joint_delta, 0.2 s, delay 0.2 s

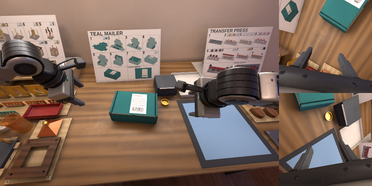R joints 77 56 -86 139 52 -88 -5, 384 -179 996, 47 -2 -88, 88 -4 47, 69. L joints 68 72 -69 131 71 -79 -15, 398 247 1006, 34 -10 -93, -90 -31 -30, 70. Torso joints 465. Base. Head 3 48. Camera 119 4 1336, 67 4 -74, 5 -100 0

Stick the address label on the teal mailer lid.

done
